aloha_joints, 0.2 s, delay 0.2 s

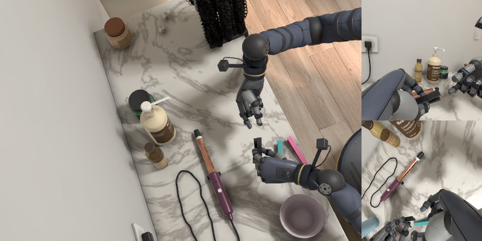R joints 38 37 -12 106 70 -98 114, 548 -188 147, 10 92 -38, 39 -38 -84, 28, tips 15 17 124, 15 76 125, 6 44 74, -10 40 66, -22 39 60. L joints 50 23 -65 104 14 -37 86, 566 -111 116, 19 -77 -60, -91 10 -41, 1, tips 16 -34 124, 16 -56 125, 6 -44 63, -10 -41 57, -22 -42 51. Torso joints 607. Camera 685 295 1338, 4 -44 -90, -93 32 -20
[0.881, 0.396, -1.130, 1.816, 0.245, -0.644, 1.508, 0.01, 0.016, -0.034, 0.124, 0.016, -0.056, 0.125, 0.006, -0.044, 0.063, -0.010, -0.041, 0.057, -0.022, -0.042, 0.051, 0.660, 0.641, -0.213, 1.849, 1.227, -1.718, 1.986, 0.29, 0.015, 0.017, 0.124, 0.015, 0.076, 0.125, 0.006, 0.044, 0.074, -0.010, 0.040, 0.066, -0.022, 0.039, 0.060, 0.607]

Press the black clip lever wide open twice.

[0.831, 0.401, -1.107, 1.836, 0.177, -0.589, 1.522, 0.00, 0.017, -0.044, 0.121, 0.018, -0.046, 0.121, 0.006, -0.045, 0.063, -0.011, -0.043, 0.056, -0.021, -0.041, 0.052, 0.661, 0.628, -0.227, 1.854, 1.212, -1.713, 1.997, 0.29, 0.015, 0.017, 0.124, 0.015, 0.076, 0.125, 0.006, 0.044, 0.074, -0.010, 0.040, 0.066, -0.021, 0.039, 0.060, 0.606]
